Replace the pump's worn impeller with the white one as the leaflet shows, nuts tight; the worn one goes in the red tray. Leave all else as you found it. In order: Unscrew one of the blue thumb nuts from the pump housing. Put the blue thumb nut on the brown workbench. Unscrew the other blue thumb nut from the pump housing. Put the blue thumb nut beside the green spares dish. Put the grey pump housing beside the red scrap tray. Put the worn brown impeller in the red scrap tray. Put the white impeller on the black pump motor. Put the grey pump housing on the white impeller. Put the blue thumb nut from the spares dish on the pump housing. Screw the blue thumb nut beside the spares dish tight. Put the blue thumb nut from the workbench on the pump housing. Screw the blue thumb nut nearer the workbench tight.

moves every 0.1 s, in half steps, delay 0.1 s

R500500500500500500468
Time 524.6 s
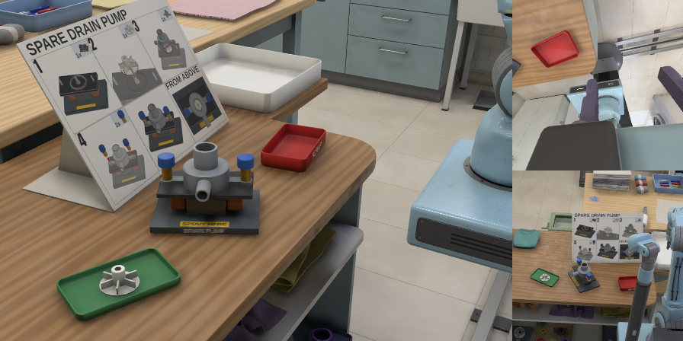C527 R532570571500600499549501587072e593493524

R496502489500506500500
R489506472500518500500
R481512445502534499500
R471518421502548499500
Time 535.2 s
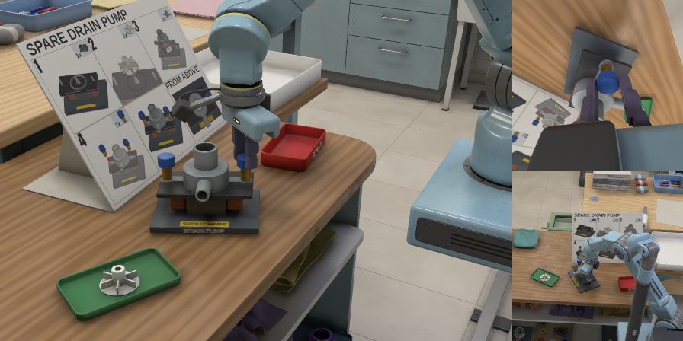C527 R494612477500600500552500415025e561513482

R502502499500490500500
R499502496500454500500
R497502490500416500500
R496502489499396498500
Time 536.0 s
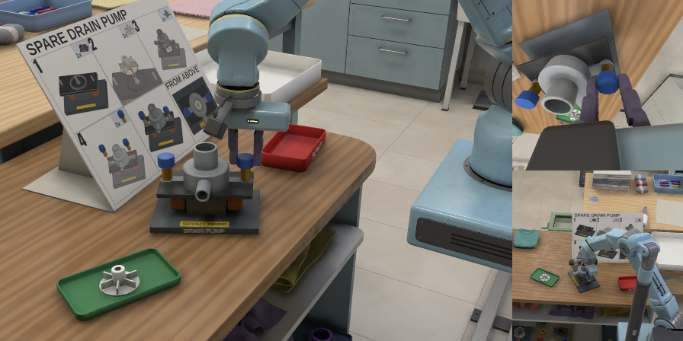C527 R493612474499600500600501499025e558512489

R507500487501394497500
R507500489501394497500
R510500491501394497500
R510500493501392497500
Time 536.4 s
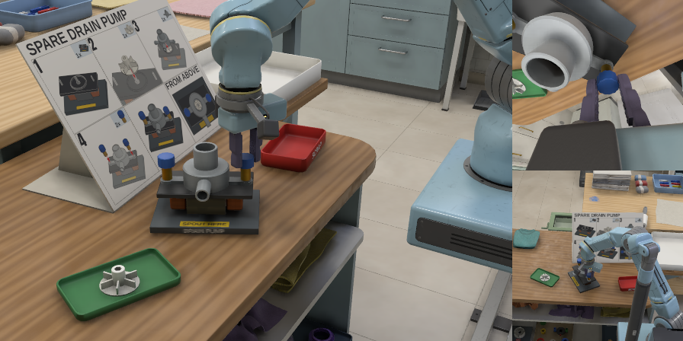C527 R494611473499600499578501563025e556512495

R511500494501394497500
R511500496501396497500e490502535
R512500498502396499500e490502535
R513500500502398499500
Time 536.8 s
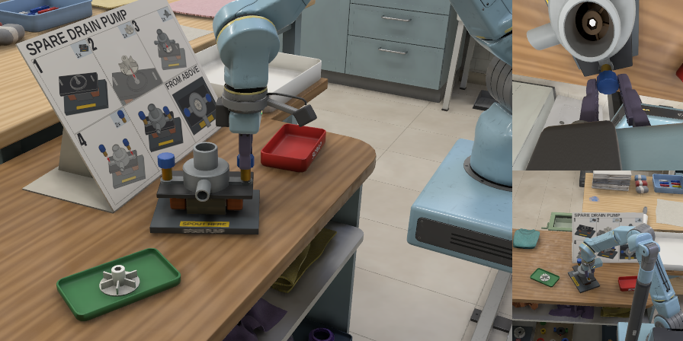C527 R496611472500600499498501600025e554512503

R511500501502396499500
R509500503502396499500
R508500506502396499500
R506498506502396499500
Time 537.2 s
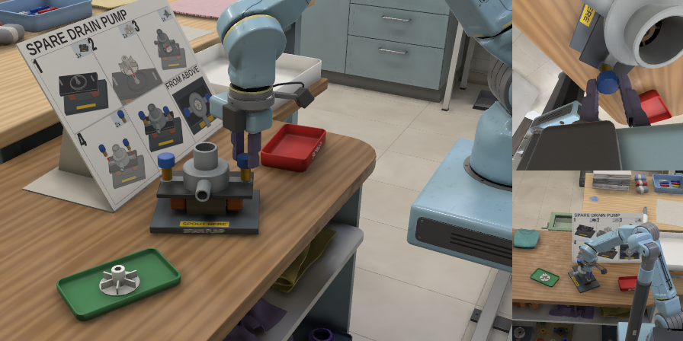C527 R498611473501600499428501570025e553513510

R505498509500396500500
R502498508500396500500
R501496508500398500500
R499496509500398500500
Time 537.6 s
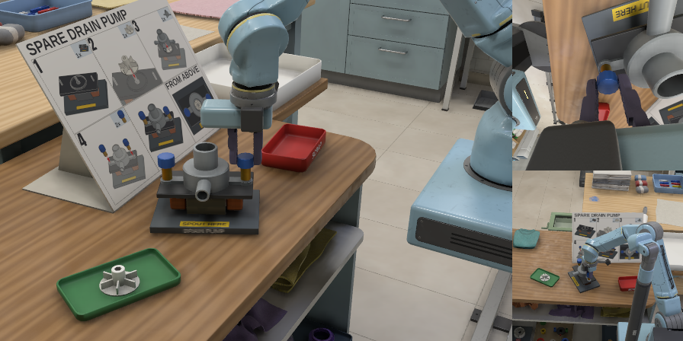C527 R499611475501600500400501498025e551514517

R498496507500394500500
R496494508500394500500
R495494506500404500500
R497494503498440501500
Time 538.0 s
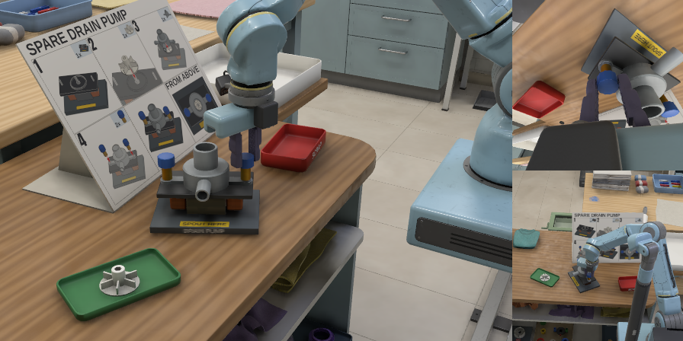C527 R498611477500600501432501427025e549517524

hold
hold
hold
R501494497500500500512
hold
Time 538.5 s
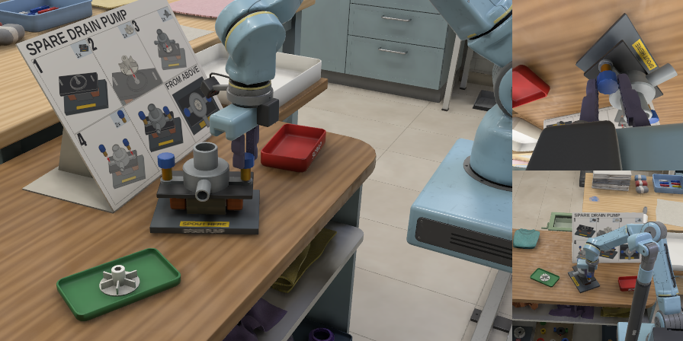C527 R498611478500600501445501416025e548518526

hold
hold
R504500499498524501500e509492489
R510502497498566501500
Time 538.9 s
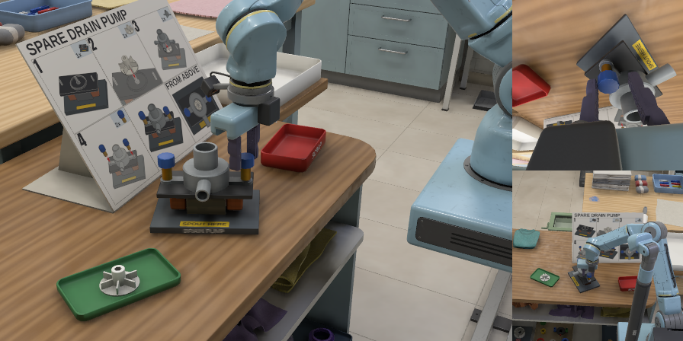C527 R498611478500600501446501416037e548518526

R513502494500596500500e518480465
R510502493500602500500e517482461
R505500488500602500500
R501500485500606500500
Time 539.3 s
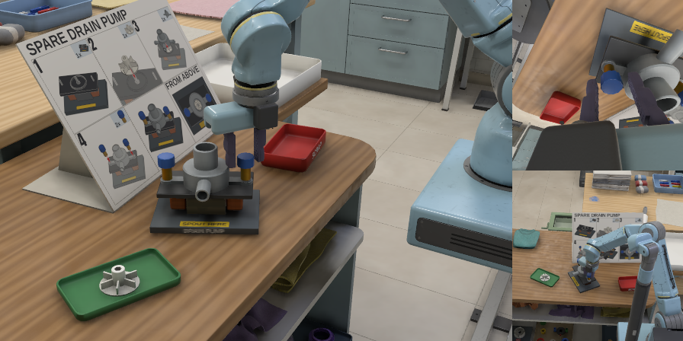C527 R500611476500600500407501464037e551514519

R499500484500608500500
R497500484500608500500
R491500486500608500500
R489500487501608502500
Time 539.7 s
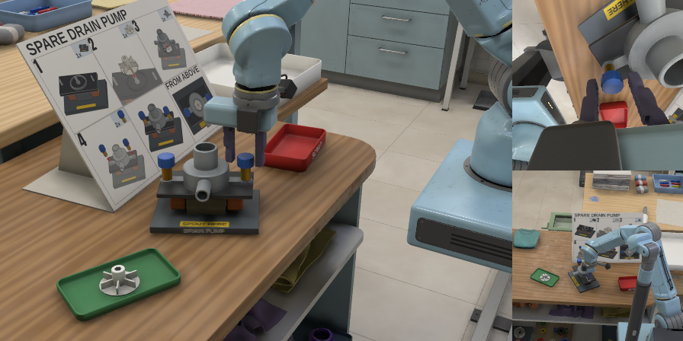C527 R500611473501600500410501543037e553512511

R488500489501608502500
R487500492500608500500
R484502497500608500500
R485502499500608500500
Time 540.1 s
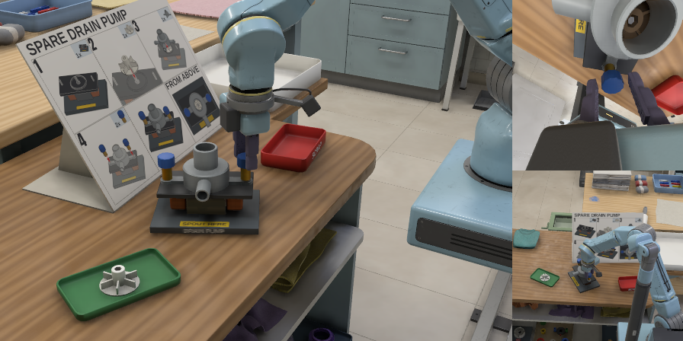C527 R498611470500600499471501596037e555512503

R486500502500608500500
R485500507500608500500
R486500509500606500500
R488500510500608500500
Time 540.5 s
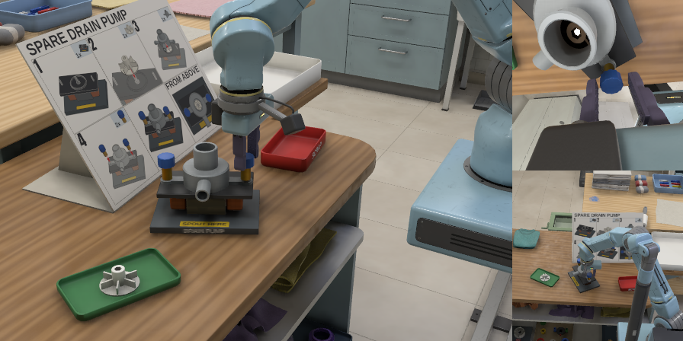C527 R494611471500600500550500587037e555513496

R491500511501608502500
R494500514501608502500
R499500515499606503500
R501500516498606501500
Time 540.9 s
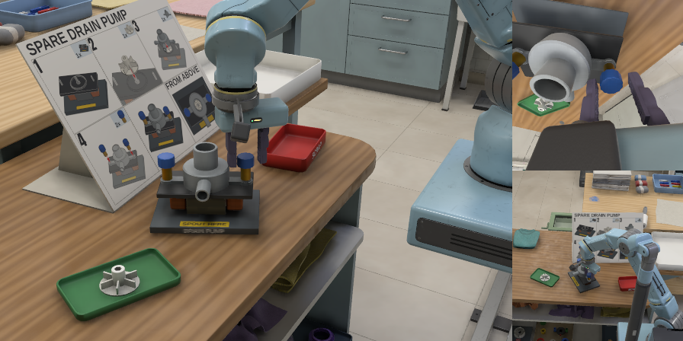C527 R492612473500600500598500521037e557513489

R505500515500606500500
R507500515500608500500
R509500510501600502500
R510500505501578502500
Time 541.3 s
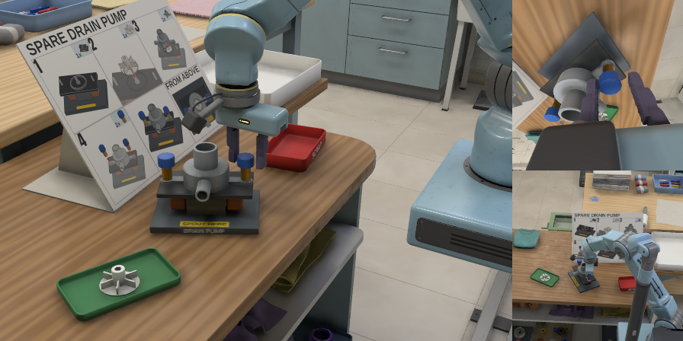C527 R493612476500600500583500444037e559514483

R508500499500550500463
R504500501500524500500
R504500499
hold
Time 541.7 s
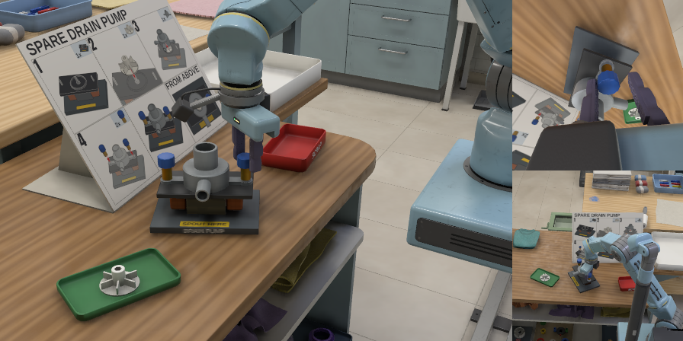C527 R494612477500600501552501415037e561514478

hold
hold
hold
hold
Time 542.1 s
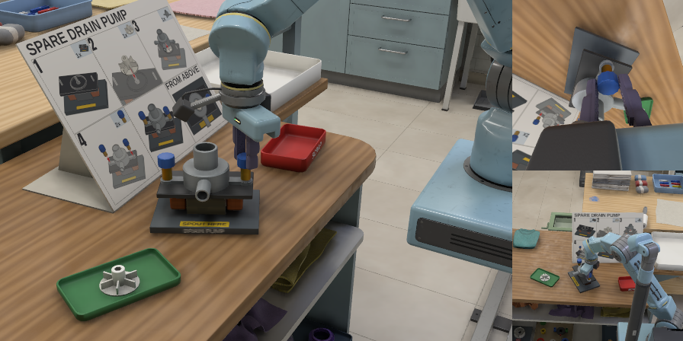C527 R495612477499600501552501415026e562514478

R499500498499482498500
R498500494499442498500
R495500491499408498500
R496500489499398498500
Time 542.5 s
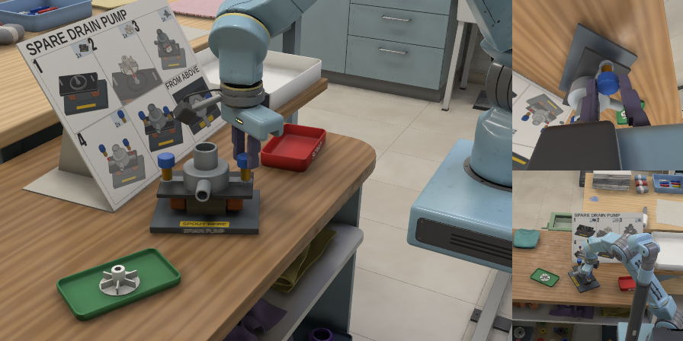C527 R494612477499600501568501427025e561513480

R498500486501396497500
R500500485501394497500
R502500487501394497500
R504500486501396496500
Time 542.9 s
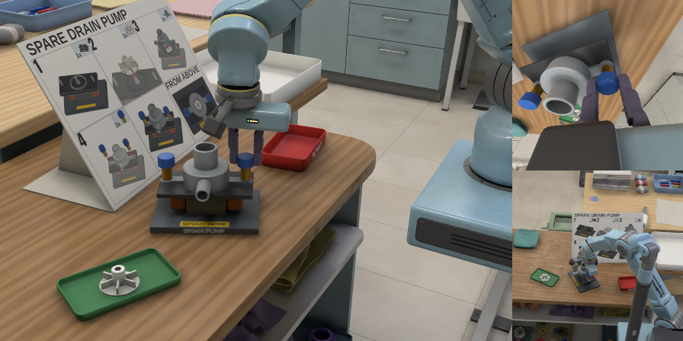C527 R493611475498600500600502496025e559513487

R507500487501396496500
R509500489501394497500
R510500491501394497500
R512500492501394497500
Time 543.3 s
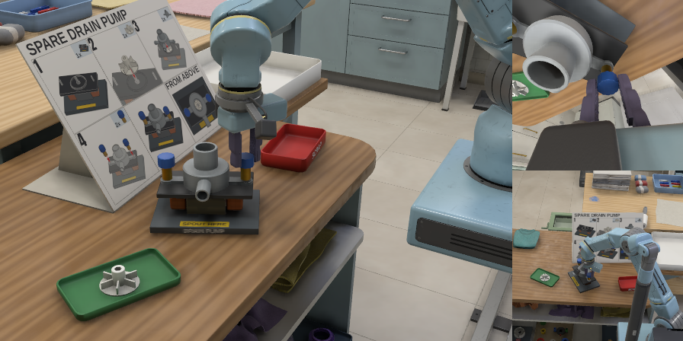C527 R494611472499600499573501568025e557512494

R513500494501394497500
R513500496501396497500
R512500498501396497500
R513500502504396499500
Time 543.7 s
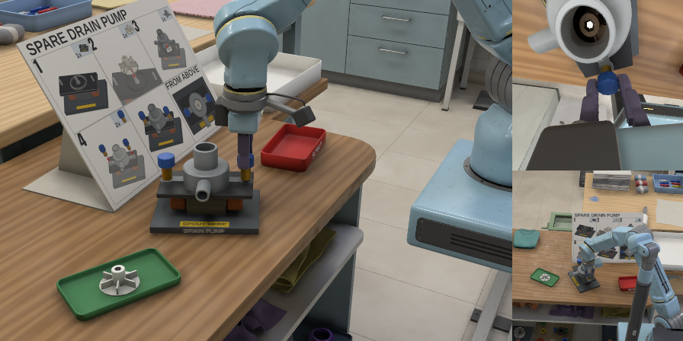C527 R496611472499600499513501599025e555512500

R512500505502394499500
R510498505502394499500
R509498508502394499500
R507498508502396499500
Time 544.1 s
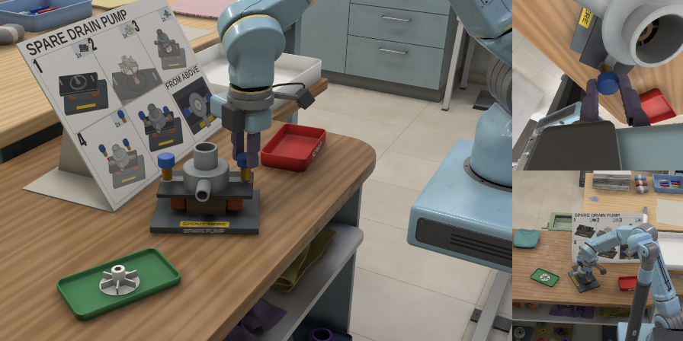C527 R498611472500600499431501572025e554512507

R506498511502396499500
R504496511500396500500
R501496510500396500500
R497496511500398500500
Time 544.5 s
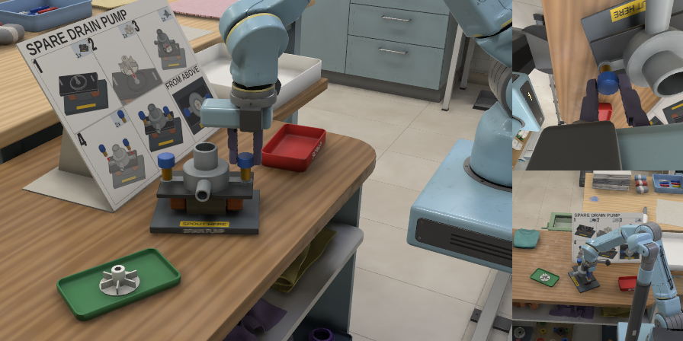C527 R499611475501600500400501501025e552513515

R495494510500396500500
R493494511500396500500e487514540
R494494506500412500500
R497494503500454500500
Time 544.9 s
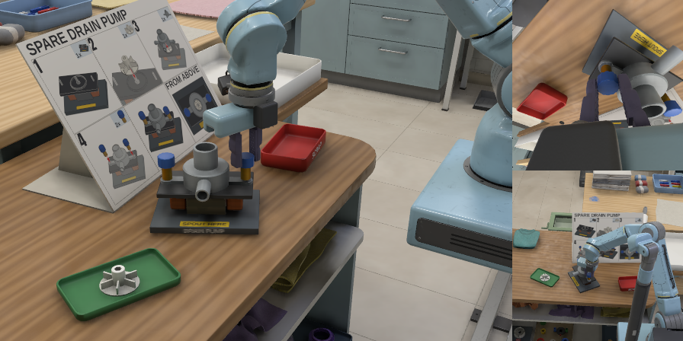C527 R498611477501600500429501429025e549516523

hold
R500494500
hold
hold
R500494500500500500512
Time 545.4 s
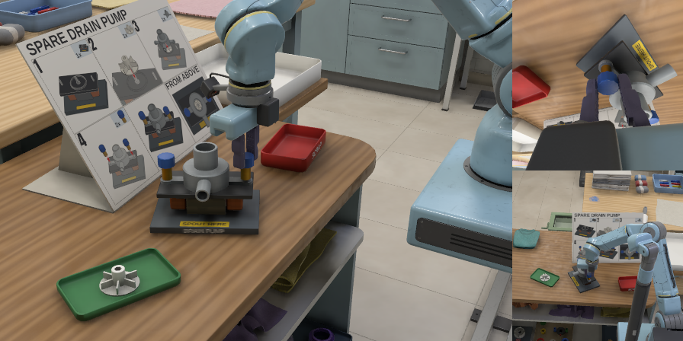C527 R498611478501600501445501417025e548517524

hold
hold
hold
R502500499500516500500e507492487
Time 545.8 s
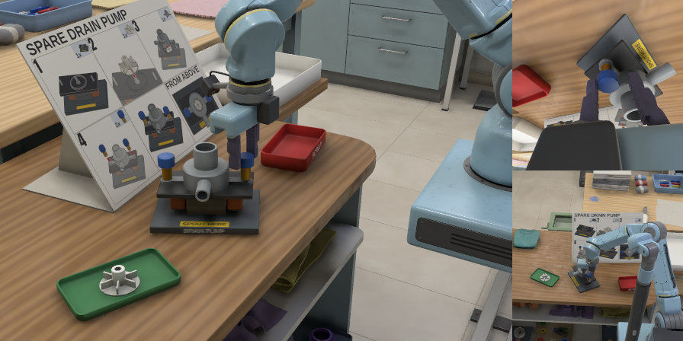C527 R498610478501600501445501417037e549517524

R510502497500556500500e518480469
R515506495500590500500e521478462
R512504492501604502500e518484463
R507502487500608500500e514488464
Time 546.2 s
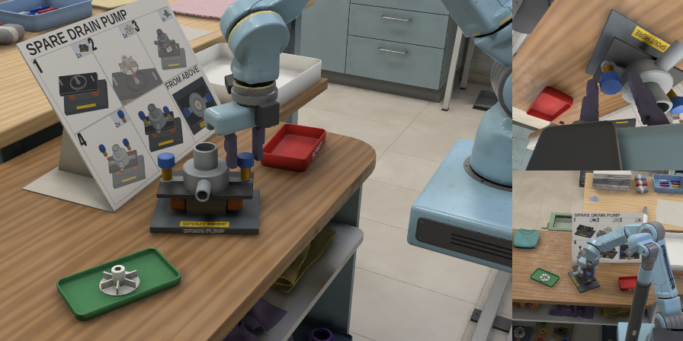C527 R500611477501600500418501443037e552514519

R503500484500606500500
R499500484500608500500
R495498485501608502500
R493500485501606502500
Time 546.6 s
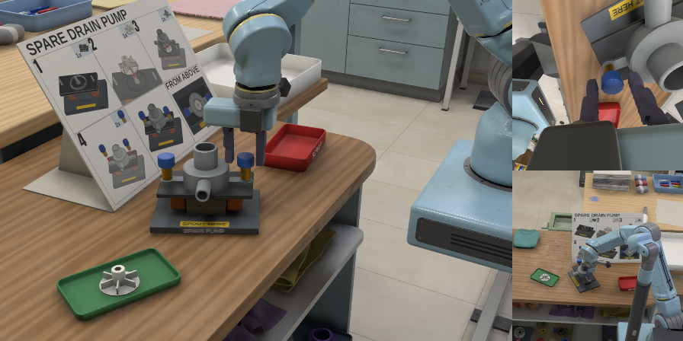C527 R500611473501600500405501532037e554512511

R492500488500608500500
R488500489500608500500
R485500492500608500500
R486502494500606500500
